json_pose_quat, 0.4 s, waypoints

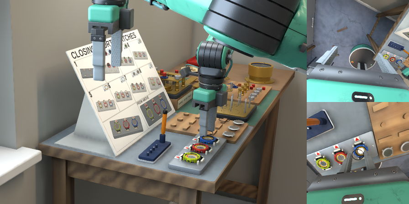R 455 -181 56, 0 -1 -100, -38 -92 0, 34. L 629 217 309, 0 0 -100, 0 -100 0, 110. Base. Camera 373 1141 545, 17 -94 -30, -98 -19 4
{"right": {"position": [0.455, -0.181, 0.056], "rotation": [0.003, 0.981, -0.194, 0.002], "gripper": 0.034}, "left": {"position": [0.629, 0.217, 0.309], "rotation": [0.001, -1.000, 0.000, 0.001], "gripper": 0.110}, "base": [0.000, 0.000, 0.000]}

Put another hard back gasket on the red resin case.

{"right": {"position": [0.465, -0.125, 0.049], "rotation": [0.002, 0.981, -0.194, 0.003], "gripper": 0.032}, "left": {"rotation": [0.000, -1.000, 0.000, 0.000]}}
